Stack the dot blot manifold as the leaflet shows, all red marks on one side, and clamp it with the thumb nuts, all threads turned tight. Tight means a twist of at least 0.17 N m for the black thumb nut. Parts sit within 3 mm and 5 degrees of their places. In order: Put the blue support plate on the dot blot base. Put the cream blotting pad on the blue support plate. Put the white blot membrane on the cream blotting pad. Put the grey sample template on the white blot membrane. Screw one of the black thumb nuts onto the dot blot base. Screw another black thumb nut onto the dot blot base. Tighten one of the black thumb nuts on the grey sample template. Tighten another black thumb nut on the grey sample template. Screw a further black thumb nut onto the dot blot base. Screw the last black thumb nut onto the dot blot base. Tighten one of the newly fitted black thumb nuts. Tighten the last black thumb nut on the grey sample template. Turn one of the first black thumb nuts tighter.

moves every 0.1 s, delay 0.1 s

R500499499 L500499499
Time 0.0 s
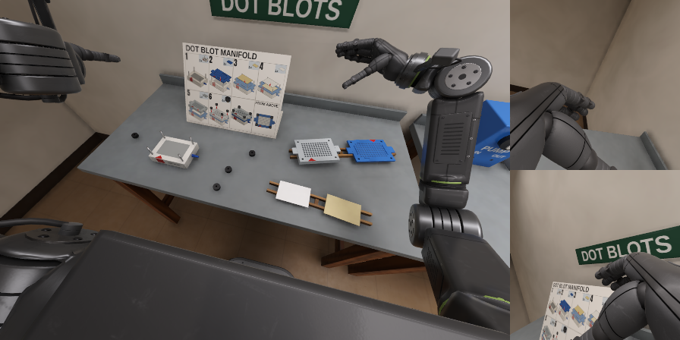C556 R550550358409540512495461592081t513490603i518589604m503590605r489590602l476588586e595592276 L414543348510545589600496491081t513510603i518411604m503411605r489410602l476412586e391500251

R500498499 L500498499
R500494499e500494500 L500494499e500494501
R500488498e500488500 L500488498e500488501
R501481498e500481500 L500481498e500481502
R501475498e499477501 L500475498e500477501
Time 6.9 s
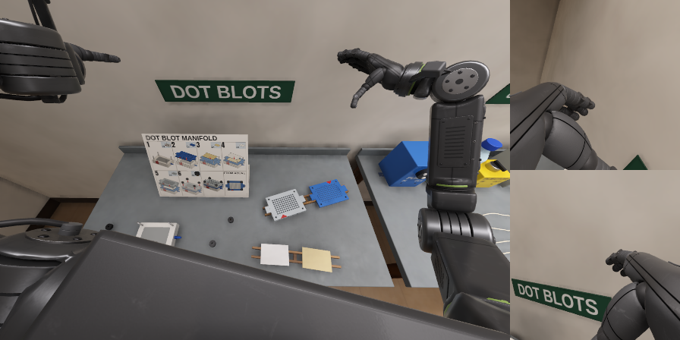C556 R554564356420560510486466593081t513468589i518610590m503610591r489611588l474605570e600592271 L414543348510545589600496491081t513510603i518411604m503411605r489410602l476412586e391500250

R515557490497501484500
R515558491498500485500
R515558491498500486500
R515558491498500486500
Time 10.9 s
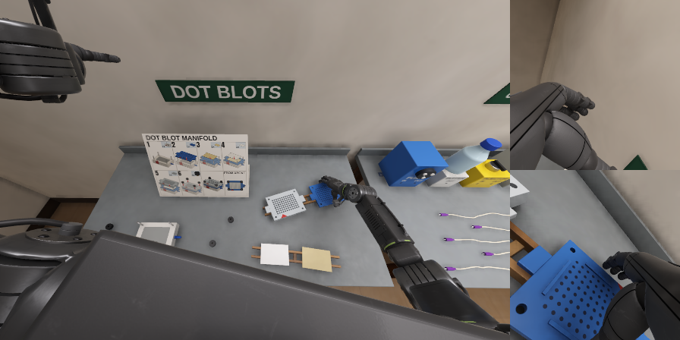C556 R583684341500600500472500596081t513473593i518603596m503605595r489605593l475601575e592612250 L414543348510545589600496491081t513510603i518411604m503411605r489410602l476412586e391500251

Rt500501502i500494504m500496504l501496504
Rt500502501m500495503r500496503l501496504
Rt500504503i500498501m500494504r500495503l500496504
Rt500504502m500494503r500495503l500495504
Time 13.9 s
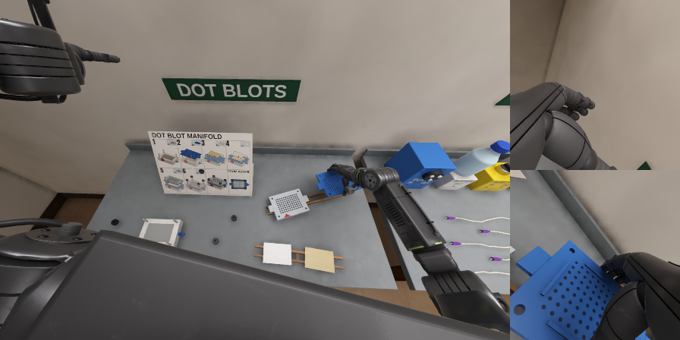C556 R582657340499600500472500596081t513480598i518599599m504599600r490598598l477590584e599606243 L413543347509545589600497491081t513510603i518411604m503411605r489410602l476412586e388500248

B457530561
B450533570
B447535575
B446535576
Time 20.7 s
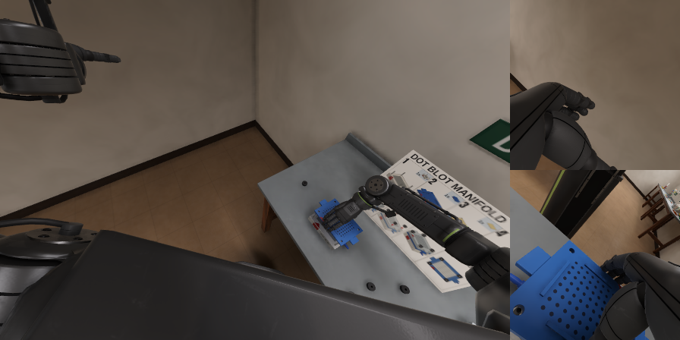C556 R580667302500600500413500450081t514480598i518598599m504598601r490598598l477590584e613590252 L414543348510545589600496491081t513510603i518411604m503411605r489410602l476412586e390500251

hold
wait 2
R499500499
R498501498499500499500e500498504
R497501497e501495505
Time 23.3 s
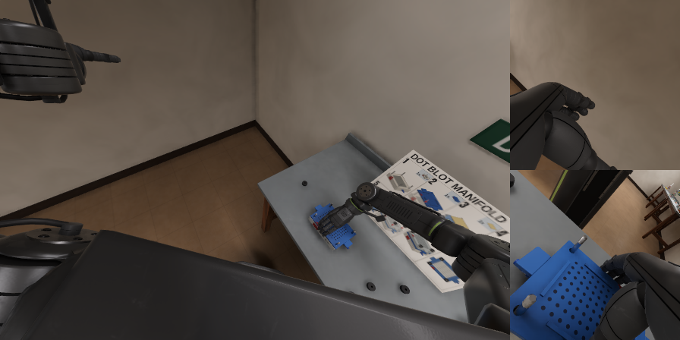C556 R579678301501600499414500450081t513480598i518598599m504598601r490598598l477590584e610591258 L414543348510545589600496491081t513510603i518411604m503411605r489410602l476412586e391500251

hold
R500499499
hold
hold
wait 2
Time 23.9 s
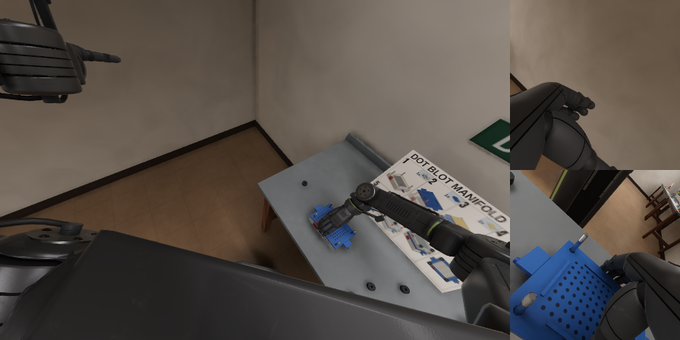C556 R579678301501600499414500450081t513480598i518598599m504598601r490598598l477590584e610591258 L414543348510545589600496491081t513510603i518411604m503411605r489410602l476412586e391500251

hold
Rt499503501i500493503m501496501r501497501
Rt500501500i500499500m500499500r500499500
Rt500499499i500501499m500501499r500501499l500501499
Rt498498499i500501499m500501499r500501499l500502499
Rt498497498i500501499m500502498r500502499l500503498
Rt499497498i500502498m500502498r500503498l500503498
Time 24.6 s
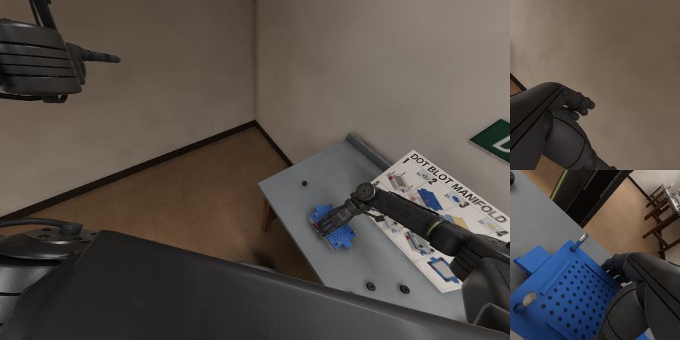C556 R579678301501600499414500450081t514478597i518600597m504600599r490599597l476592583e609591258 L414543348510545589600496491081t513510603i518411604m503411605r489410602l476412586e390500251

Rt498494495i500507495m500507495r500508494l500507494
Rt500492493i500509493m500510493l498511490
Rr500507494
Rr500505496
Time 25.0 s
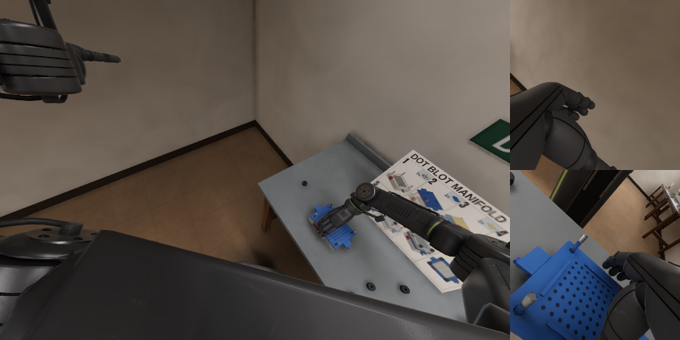C556 R579678301501600499414500450081t512470591i518608592m504608593r490607591l476600576e610591258 L414543348510545589600496491081t513510603i518411604m503411605r489410602l476412586e391500251

Rl499504496
Rl499503496
hold
hold
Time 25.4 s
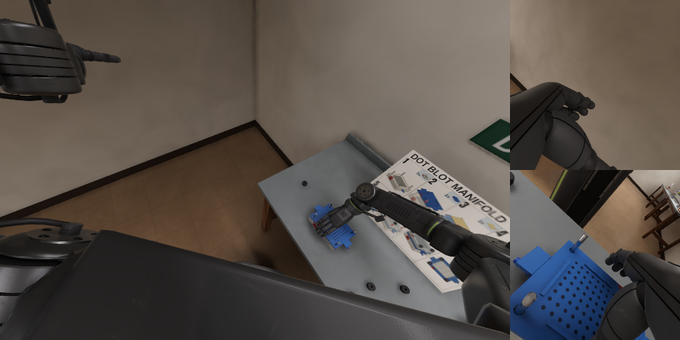C556 R579678301501600499414500450081t513468589i518610590m504611591r490611588l474605570e610591258 L414543348510545589600496491081t513510603i518411604m503411605r489410602l476412586e391500251

R500498499
R500494499
R500488499
R500479499
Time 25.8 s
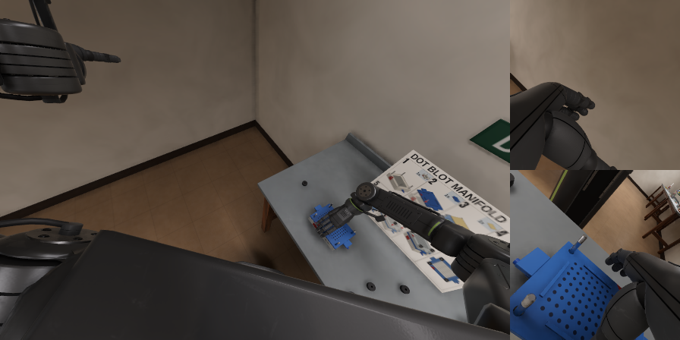C556 R579677301501600499414500450081t513468589i518610590m504611591r490611588l474606569e610590258 L414543348510545589600496491081t513510603i518411604m503411605r489410602l476412586e391500251

R500469499
R500455499e518473495
R499446499502500501500e521466491
R498444499509500502500
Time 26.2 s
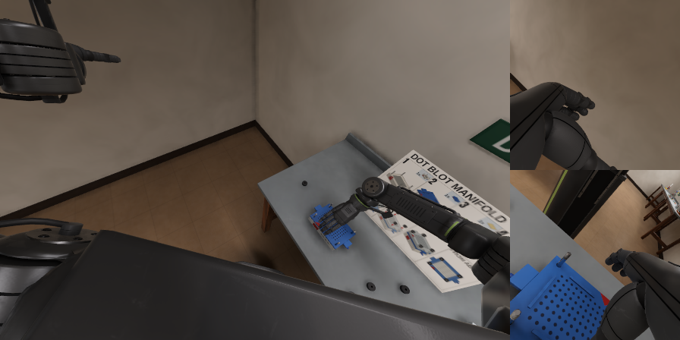C556 R579663301501600500414501450081t513468589i518610590m504611591r490611588l474606569e616582255 L414543348510545589600496491081t513510603i518411604m503411605r489410602l476412586e391500251

R496445499515500503500
R494444501519499504500
R491441503520499505500
R490439504519500505500
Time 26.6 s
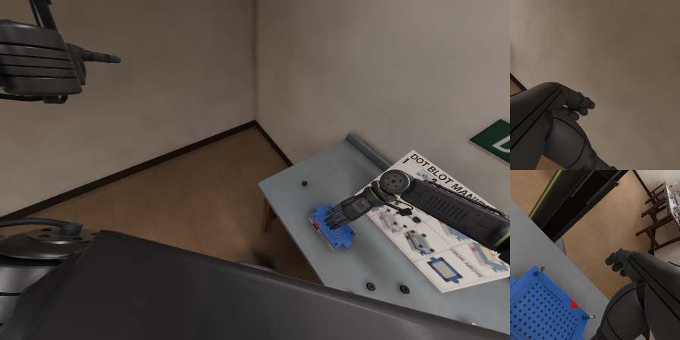C556 R577644302497598520414508450081t513468589i518610590m504611591r490611588l474606569e623572245 L414543348510545589600496491081t513510603i518411604m503411605r489410602l476412586e390500251

R489438505519500505500
R488438505518500504500
R488437506517500504500
R488438506517500504500
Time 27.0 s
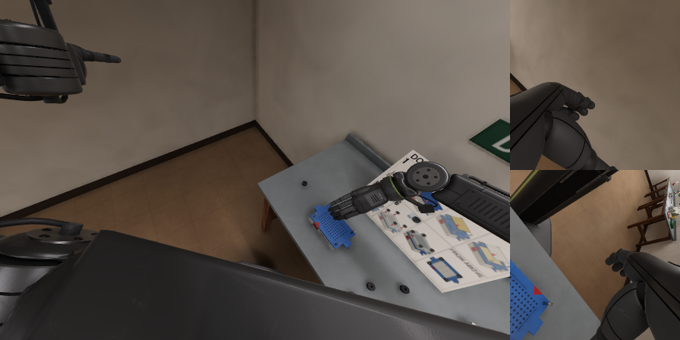C556 R573623305493591540413514453081t513468589i518610590m504611591r490611588l474606569e627564236 L414543348510545589600496491081t513510603i518411604m503411605r489410602l476412586e390500251

R488438506518500504500
R488439506519499504500
R489443505519499504500
R491453504518500504500
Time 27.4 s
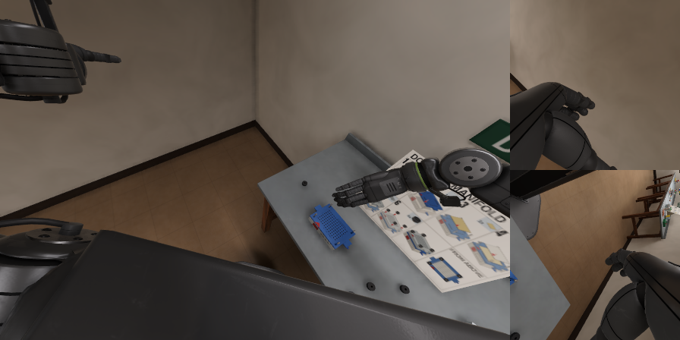C556 R569602308489580558413520456081t513468589i518610590m504611591r490611588l474606569e628557230 L414543348510545589600496491081t513510603i518411604m503411605r489410602l476412586e390500252

R494465503515500504500
R496477502511500503500
R498487500507500502500
R499494500504500501500
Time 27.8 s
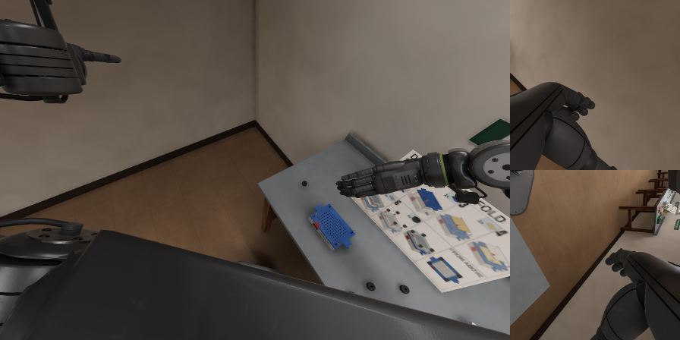C556 R567592309486571570412523459081t513468589i518610590m504611591r490611588l474606569e628555226 L414543349510545589600496491081t513510603i518411604m503411605r489410602l476412586e391500252

hold
R499499499
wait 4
R499500499
hold
hold
hold
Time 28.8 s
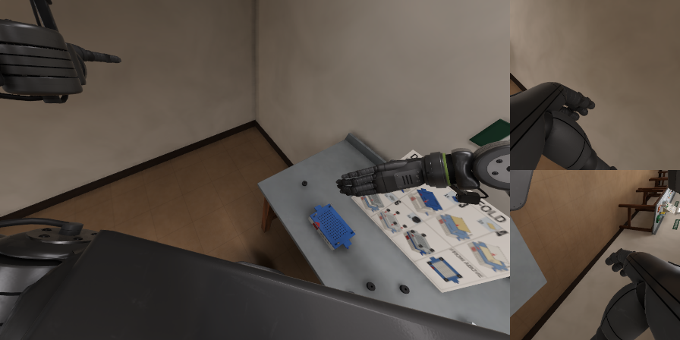C556 R567591309486570571412523459081t513468589i518610590m504611591r490611588l474606569e628554226 L414543349510545589600496491081t513510603i518411604m503411605r489410602l476412586e390500252

Rt500501500i499500500
Rt500503503i498496504m499491504r500496502l500500501
Rt500510508i496489509m499459505r499469509l501490510
Rt501515512i496487511m501434486r500435496l505454518
Rt501517511i497483510m502439468r501431471l508432499
Rm504466469r503455462l506441471
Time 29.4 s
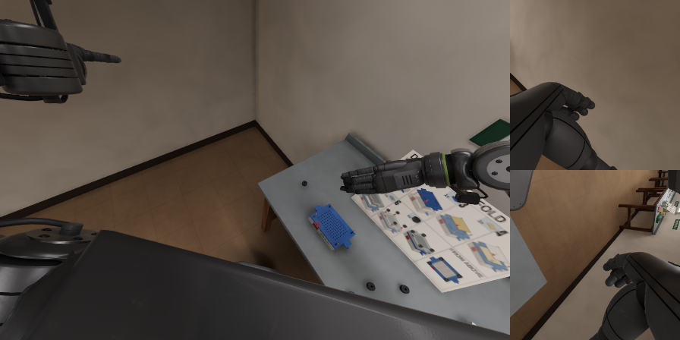C556 R567591309486570571412523459081t513480599i514599599m502557590r489562594l477578589e628554226 L414543349510545589600496491081t513510603i518411604m503411605r489410602l476412586e390500252

Rt499507503m502490484r502485473l504471463
Rm500498494
Rm500499496
Rr500500496l501500497
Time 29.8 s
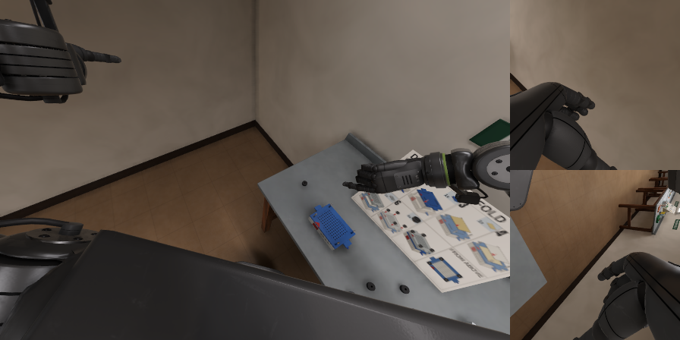C556 R567591309486570571412523459062t513489603i513589604m505537564r492534559l482533552e628554226 L414543349510545589600496491081t513510603i518411604m503411605r489410602l476412586e390500252

hold
Rr500500498
Rr500500499
B500499498
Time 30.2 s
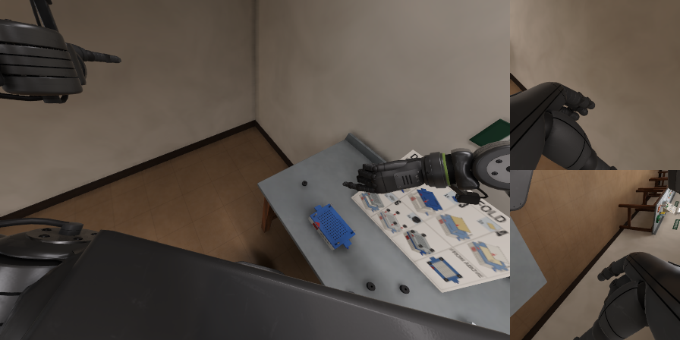C556 R567591309486570571412523459061t513489603i513589604m505536562r492534556l482533550e628554226 L414543349510545589600496491081t513510603i518411604m503411605r489410602l476412586e390500252

B500498492
B500495485
B500493478
B500491472
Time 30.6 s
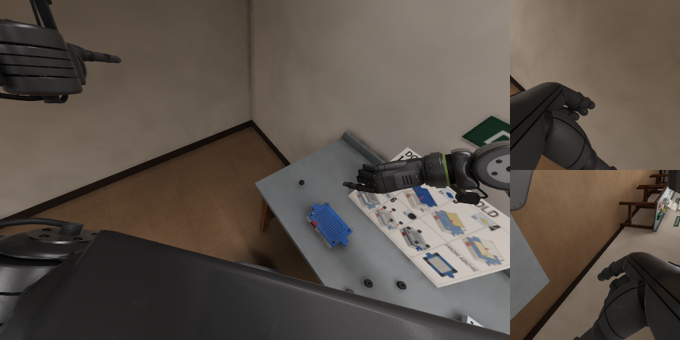C556 R567591309486570570412524459061t513489603i513589604m505536562r492534556l482533550e629554226 L414543349510545589600496491081t513510603i518411604m503411605r489410602l476412586e391500251

B500489466
B499487460
B499485453
B499483447
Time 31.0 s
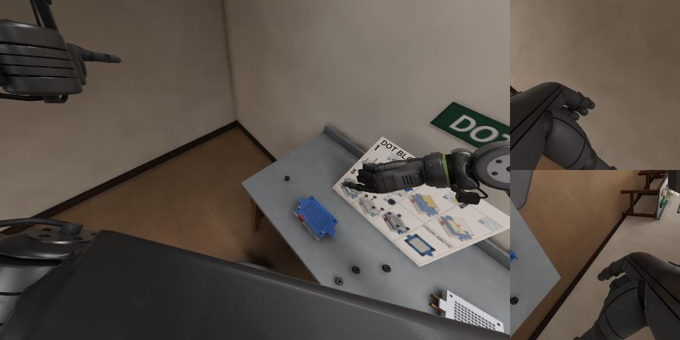C556 R567591309486570570412523459061t513489603i513589604m505536562r492534556l482533550e629554225 L414543348510545589600496491081t513510603i518411604m503411605r489410602l476412586e391500251

B499481442
B499479438
B499478433
B499477428
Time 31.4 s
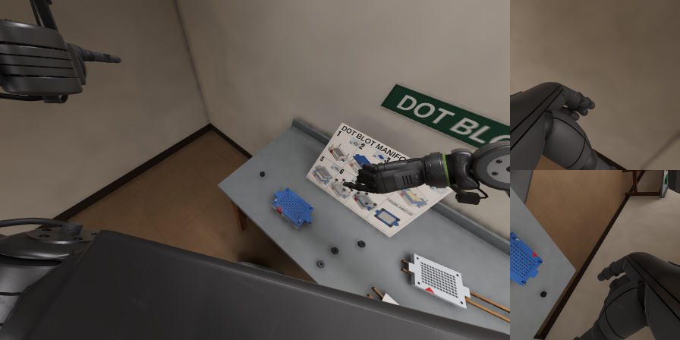C556 R567591309486570570412523459061t513489603i513589604m505536562r492534556l482533550e629554225 L414543348510545589600496491081t513510603i518411604m503411605r489410602l476412586e391500251

B498476424
B498474421
B498473418
B498473415
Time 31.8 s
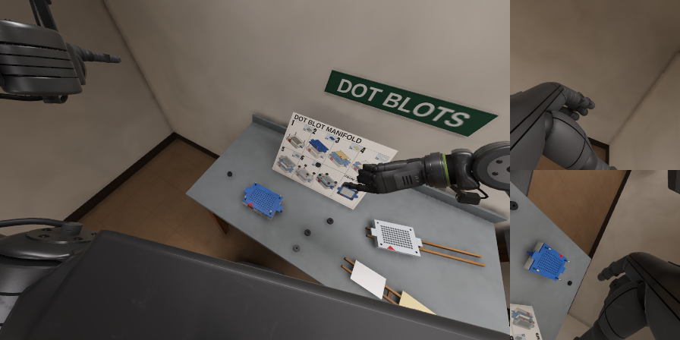C556 R567591309486570571412524459061t513489603i513589604m505536562r492534556l482533550e629554225 L414543348510545589600496491081t513510603i518411604m503411605r489410602l476412586e391500251

B498473413
B498472412
B498471411
B498471411
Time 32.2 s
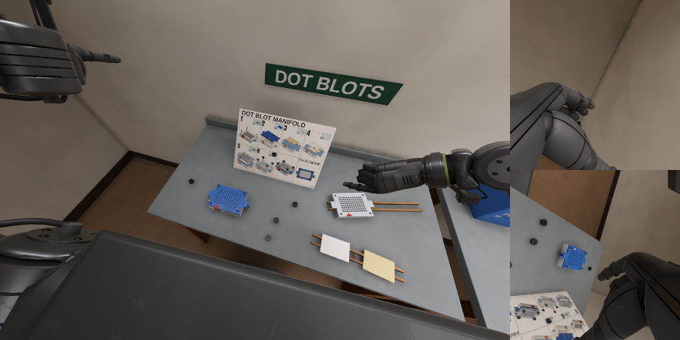C556 R567591309486570570412523459061t513489603i513589604m505536562r492534556l482533550e628554225 L414543348510545589600496491081t513510603i518411604m503411605r489410602l476412586e391500251

B498471411
B498472412
B498472413
B498472415
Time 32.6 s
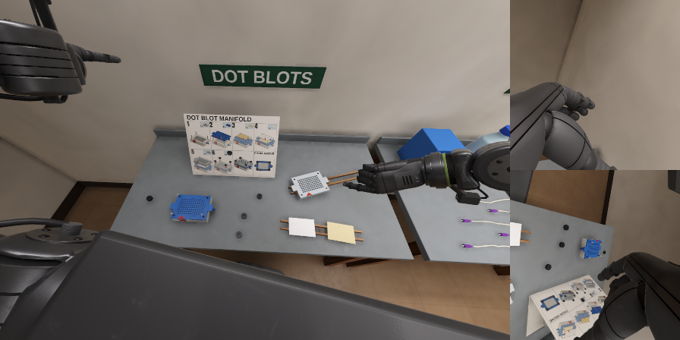C556 R566591309486570571412523459061t513489603i513589604m505536562r492534556l482533550e628554225 L414543348510545589600496491081t513510603i518411604m503411605r489410602l476412586e390500251

B498473417
B498474419
B498475422
B498476426
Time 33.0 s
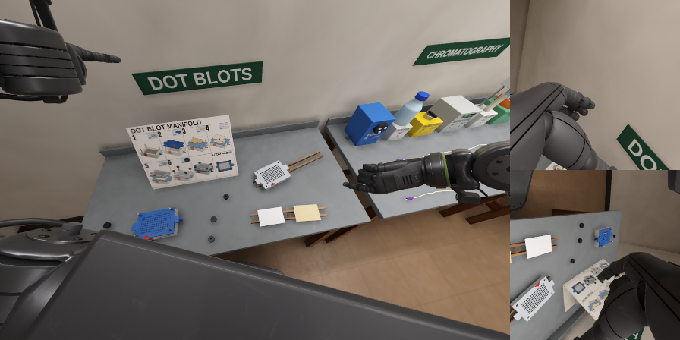C556 R566591309486570571412523459061t513489603i513589604m505536562r492534556l482533550e628554225 L414543348510545589600496491081t513510603i518411604m503411605r489410602l476412586e390500251

B498478431
B499479436
B499481440
B499482445
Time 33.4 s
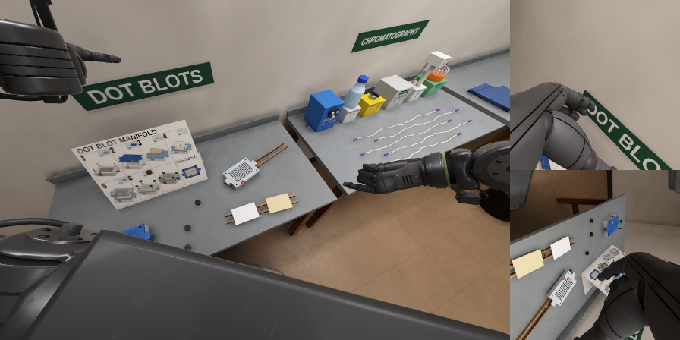C556 R566591309486569571412523459061t513489603i513589604m505536562r492534556l482533550e628554226 L414543348510545589600496491081t513510603i518411604m503411605r489410602l476412586e390500252

B499484451
B500486457
B500489463
B500490469
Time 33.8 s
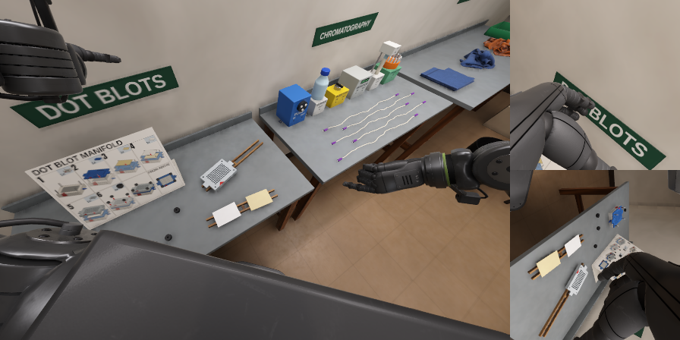C556 R566591309486569571412523459061t513489603i513589604m505536562r492534556l482533550e628554226 L414543348510545589600496491081t513510603i518411604m503411605r489410602l476412586e390500252

B500492476
B500494482
B500497489
hold
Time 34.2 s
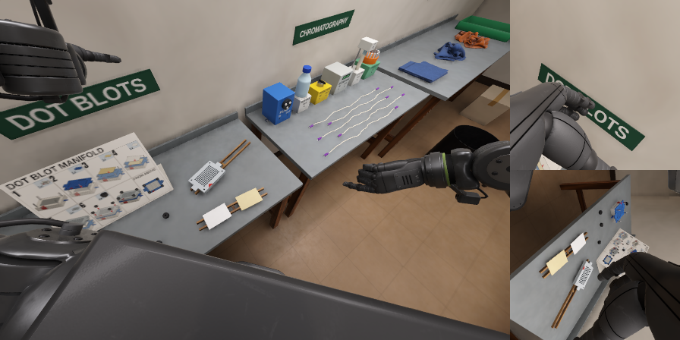C556 R566591309486569571412523459061t513489603i513589604m505536562r492534556l482533550e628554226 L414543349510545589600496491081t513510603i518411604m503411605r489410602l476412586e390500252

hold
hold
hold
hold
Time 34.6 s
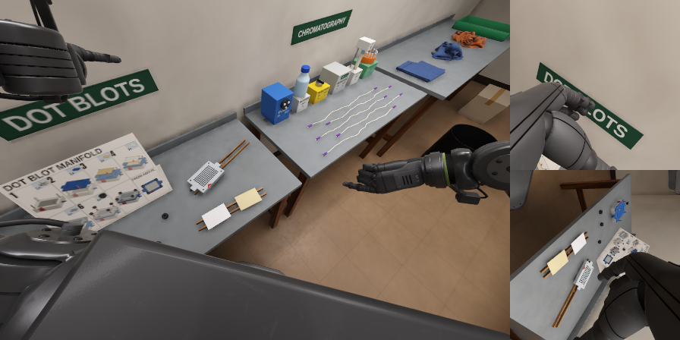C556 R567591309486570571412523459061t513489603i513589604m505536562r492534556l482533550e629554226 L414543349510545589600496491081t513510603i518411604m503411605r489410602l476412586e391500252

hold
hold
hold
hold
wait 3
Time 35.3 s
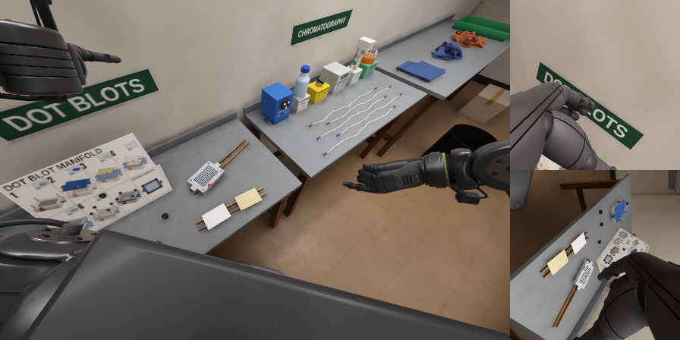C556 R567591309486570571412523459061t513489603i513589604m505536562r492534556l482533550e628554226 L414543349510545589600496491081t513510603i518411604m503411605r489410602l476412586e390500252

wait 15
R499500499498502503500
R497502500495504506500
R494505502491507510500
R490509503488509512500
R485514505486510513500
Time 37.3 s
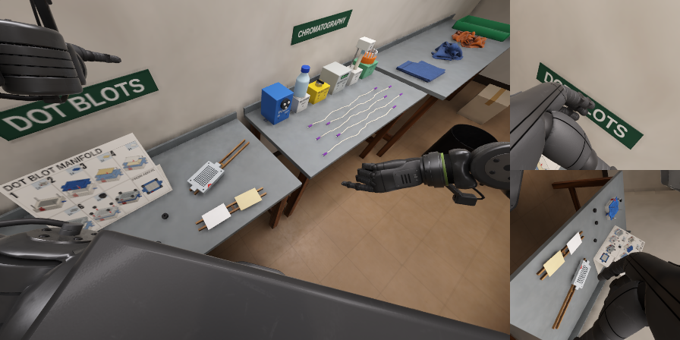C556 R565593310484573566408514463061t513489603i513589604m505536562r492534556l482533550e628556228 L414543349510545589600496491081t513510603i518411604m503411605r489410602l476412586e391500252

R481518505486511514500
R477522506486511513500
R475524507486512513500
R471526508485512512500
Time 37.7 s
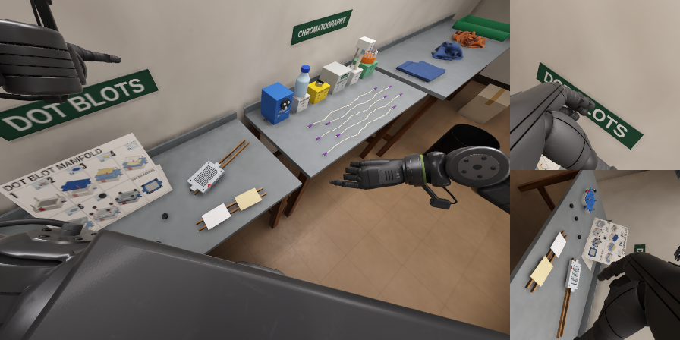C556 R559599311480581555404493475061t513489603i513589604m505536562r492534556l482533550e627561234 L414543349510545589600496491081t513510603i518411604m503411605r489410602l476412586e390500251

R470529509485513512500
R467531509485513512500
R466533510485513511500
R465535510485513510500e488523529
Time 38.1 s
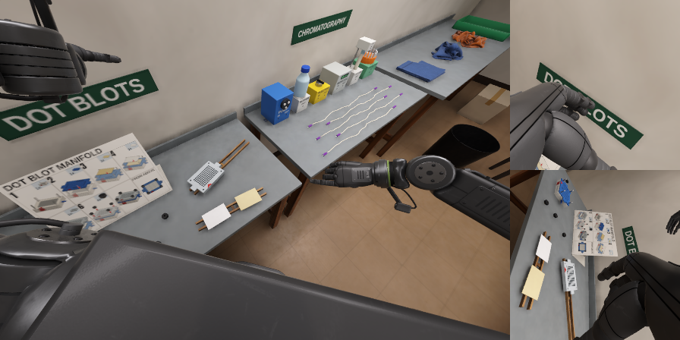C556 R548610315475587543403476492061t513489603i513589604m505536562r492534556l482533550e625569242 L414543348510545589600496491081t513510603i518411604m503411605r489410602l476412586e391500251

R464536511485513510500e486523530
R462537511485513509500
R462537511485514509500
R461538511484514508500
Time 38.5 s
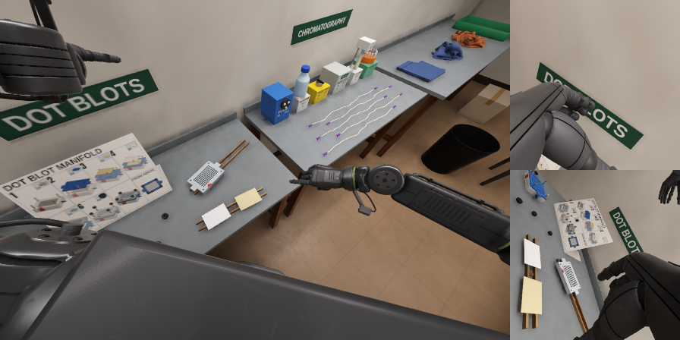C556 R535623318471591530407466513061t513489603i513589604m505536562r492534556l482533550e619577253 L414543348510545589600496491081t513510603i518411604m503411605r489410602l476412586e391500251

R461539511484514508500
R461539511484514507500
R461539512484514506500
R461539512483514506500
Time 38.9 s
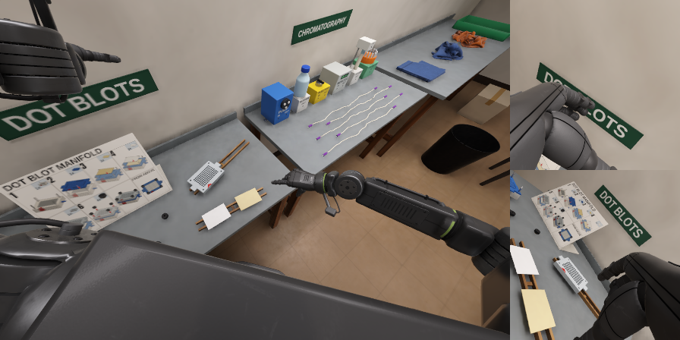C556 R522636322466592517414462535061t513489603i513589604m505536562r492534556l482533550e610586262 L414543348510545589600496491081t513510603i518411604m503411605r489410602l476412586e391500251

R462539512483514505500
R463538512483514505500
R464538511483514504500
R465537511483514503500
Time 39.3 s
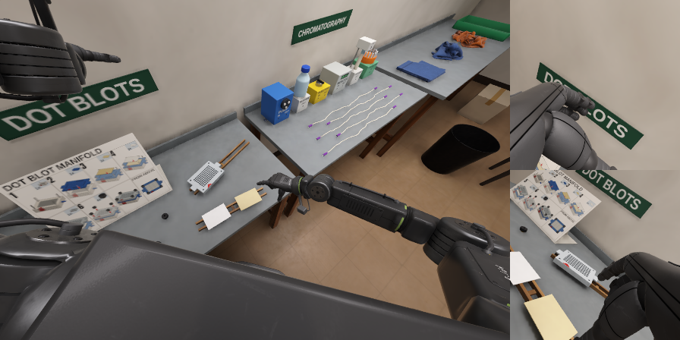C556 R508650325462592503424466555061t513489603i513589604m505536562r492534556l482533550e597597269 L414543348510545589600496491081t513510603i518411604m503411605r489410602l476412586e391500251

R467535511483514503500
R469533511483515502500
R472532510482514502500
R475529509482514501500
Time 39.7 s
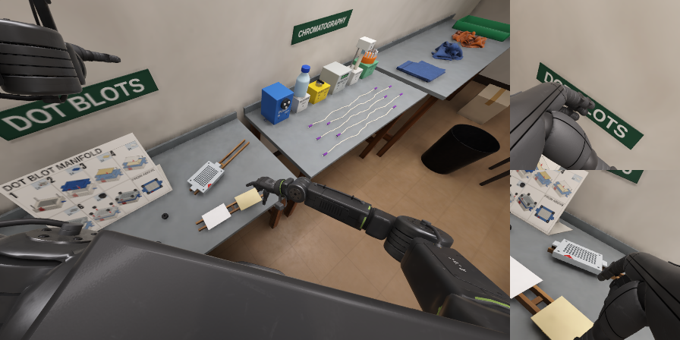C556 R496662329458590490435478573061t513489603i513589604m505536562r492534556l482533550e583605272 L414543348510545589600496491081t513510603i518411604m503411605r489410602l476412586e391500251

R478527508482513500500
R483521506484512500500
R488516504487510500500
R493512502491507500500
